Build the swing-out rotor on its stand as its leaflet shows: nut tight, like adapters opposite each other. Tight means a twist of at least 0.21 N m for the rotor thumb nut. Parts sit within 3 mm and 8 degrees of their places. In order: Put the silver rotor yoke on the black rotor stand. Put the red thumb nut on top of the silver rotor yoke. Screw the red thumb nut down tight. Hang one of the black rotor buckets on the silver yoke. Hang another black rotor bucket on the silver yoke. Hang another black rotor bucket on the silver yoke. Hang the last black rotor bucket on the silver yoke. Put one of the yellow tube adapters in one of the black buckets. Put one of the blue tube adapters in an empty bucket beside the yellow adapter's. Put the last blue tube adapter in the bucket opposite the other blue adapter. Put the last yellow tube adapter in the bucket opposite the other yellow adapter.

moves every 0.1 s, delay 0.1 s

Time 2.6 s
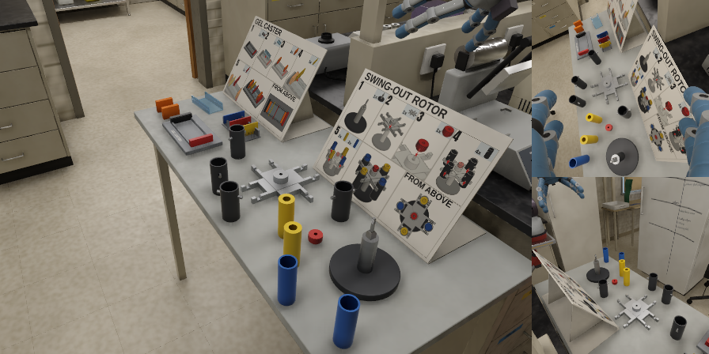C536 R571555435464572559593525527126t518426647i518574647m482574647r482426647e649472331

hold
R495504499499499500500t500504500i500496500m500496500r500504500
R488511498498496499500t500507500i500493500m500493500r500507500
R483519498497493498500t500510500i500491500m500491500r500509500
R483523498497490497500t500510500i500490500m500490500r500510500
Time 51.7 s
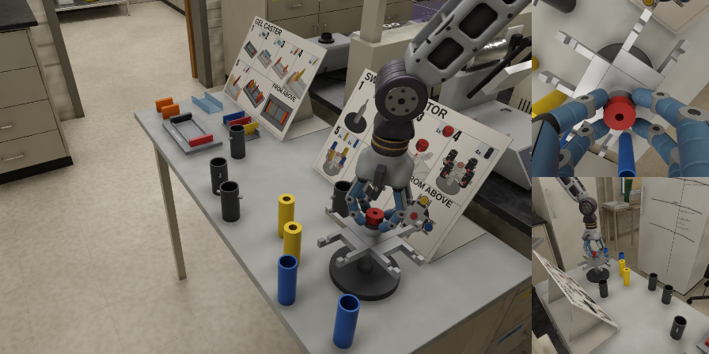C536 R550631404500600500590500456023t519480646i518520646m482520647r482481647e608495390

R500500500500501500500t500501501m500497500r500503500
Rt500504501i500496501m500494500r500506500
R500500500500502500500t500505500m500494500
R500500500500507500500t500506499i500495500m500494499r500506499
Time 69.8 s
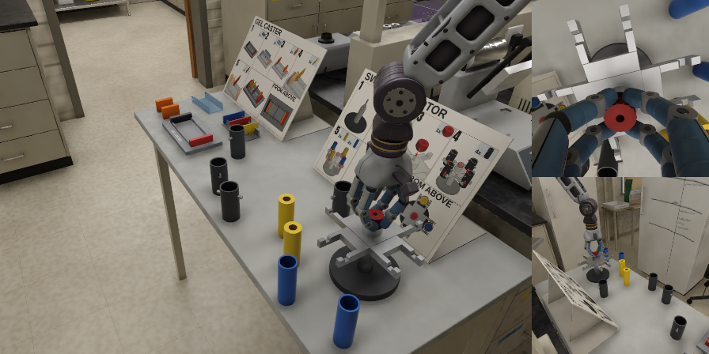C536 R549632404500600500402500480004t519490646i518510646m482510646r482490646e607496391

R501500500500553500500i500492497r500507497
R500500500499554500500t500505498i500492497
R500500500499554501500t500503499i500495498m500495498r500504498
R500500500500554501500
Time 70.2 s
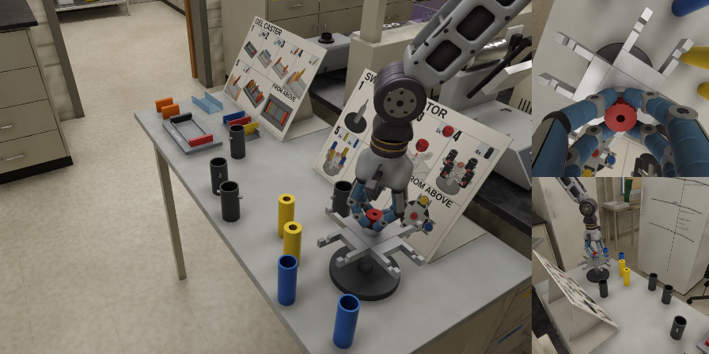C536 R550632404500600500416500555005t519490646i518511646m482511646r482490646e607495391

R500500500500550500500
R500500500500532500500t499504498m500493497
R500500500500513500500t499505497i500494497m500491496r500504498
Rt500507497i500493497m500490496r500505498
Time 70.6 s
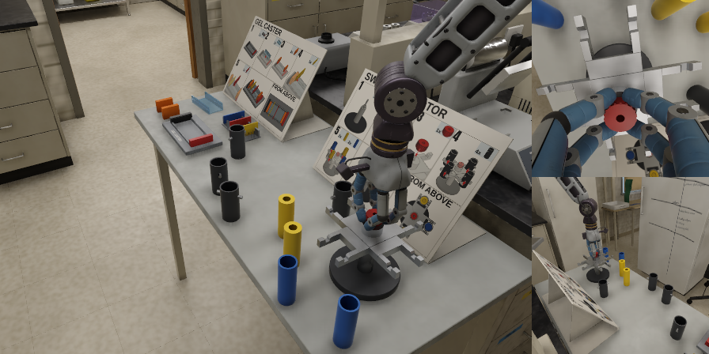C536 R550632404500600500467500594005t519488647i518510646m482512646r482491646e607495391

Rt500509496i500492496m500488495r500507497
R501499500500503500500t500511496i500488495m500485494r500511496
R501499500500513500500m500484493r500511495
R501499500500522500500
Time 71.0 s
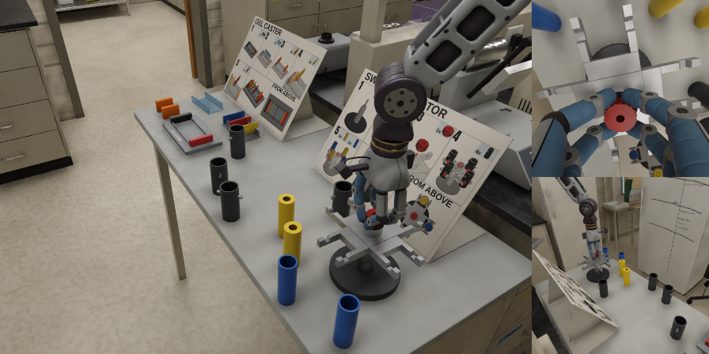C536 R550632404500600500470500595004t519489646i518509646m482511646r482491645e607495391

R500499500500518500500m500486494r500511495
Rt499508496i500490495m500488495r500509496
Ri500491496
Rt499507497i500492497m500490496r500507497
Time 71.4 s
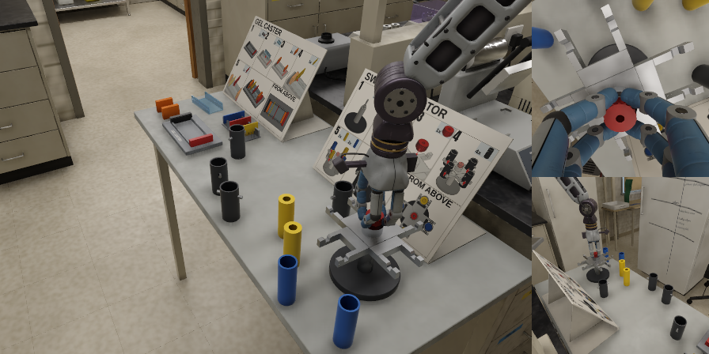C536 R550632404500600500490500599002t519490646i518509646m482511646r482492645e607495391

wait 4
R501498500
hold
Rt499506498i500492497m500491497
Rr500506498
Rt499504498i500494497m500493497r500504498
R500499500500502500500t499497499i500503499m500501499r500496500
Rt499489500i500512500m500511500r500487501
Rt499487500i500515500m500514500r500484501
Rt499488500i500514501r500483501
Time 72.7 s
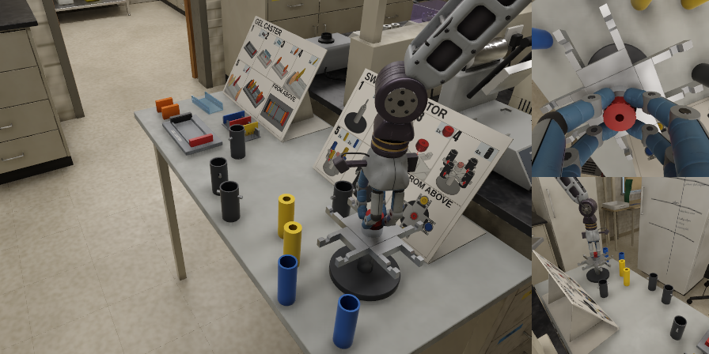C536 R550632404500600501491499600013t519485646i518514646m482514646r482489645e607495391

Rt500495500i500507500r500491500
Ri500502500r500497500
hold
Rr500501500
hold
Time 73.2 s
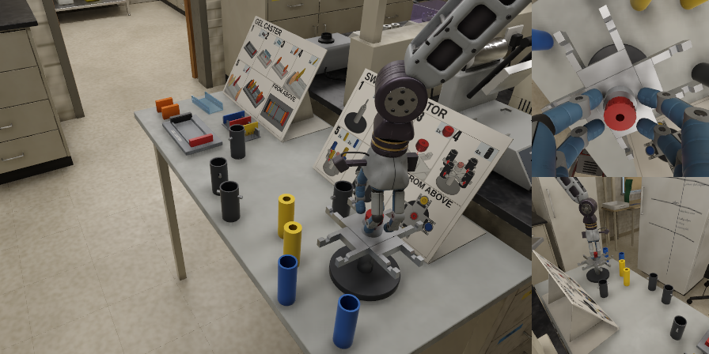C536 R550632404500600501492499600035t518474647i518526646m482525646r482475646e607495391

hold
R500501500
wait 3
R501486501499501502500t500496500i500504500m500504500r500496500
R501473503498504505500t500493500i500507500m500507500r500492500
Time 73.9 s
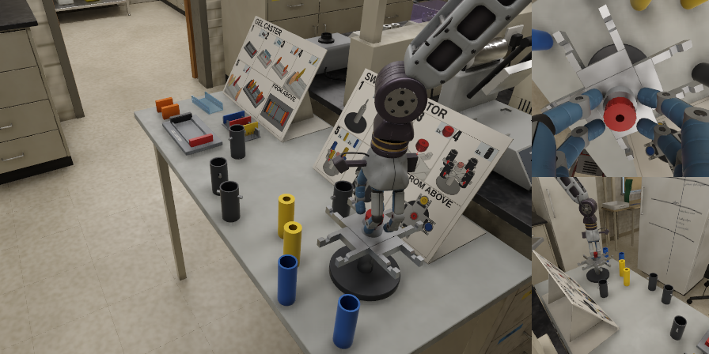C536 R550632404499600500492500600035t518474647i518526646m482526646r482475646e607495391

R500470511497512511500t500490500i500510500m500510500r500490500
R498478519496520517500t500490500i500511500m500511500r500489500
R498487527497525519500t500489500i500511500m500512500r500489500
R498497530498527517500t500489500i500512500m500512500r500488500
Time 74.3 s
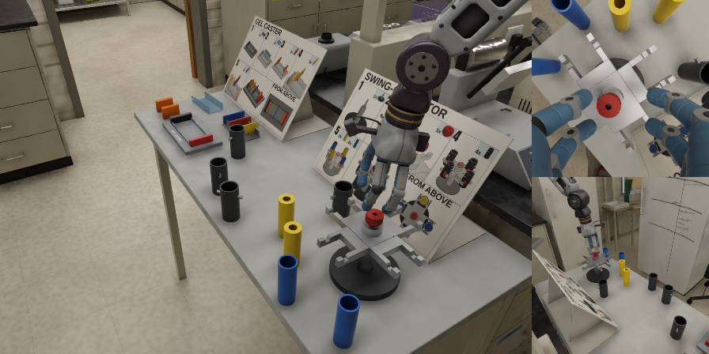C536 R549620410480598498512504599058t518462647i518537646m482537646r482463646e618488392

R497505530499527516500
R497508530501527515500
R497511530505528513500
R496514531508529512500
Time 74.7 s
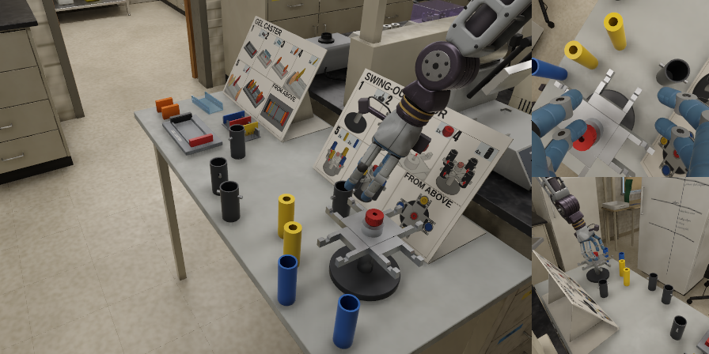C536 R547622423461591510548511587077t518453647i518547646m482547646r482454646e622487396

R495516531511529510500
R494518532513529508500
R494520532515528505500
R493520532516527503500
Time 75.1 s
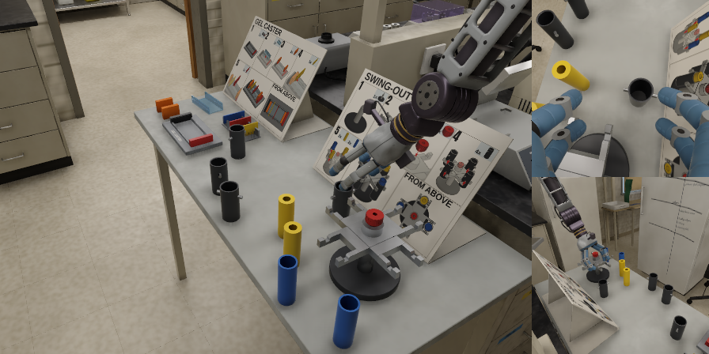C536 R545629438460582542579508561077t518453647i518547646m482547646r482453646e613493397

R494519529514523501500
R495517524511517501500
R496510514507510500500
R498504504
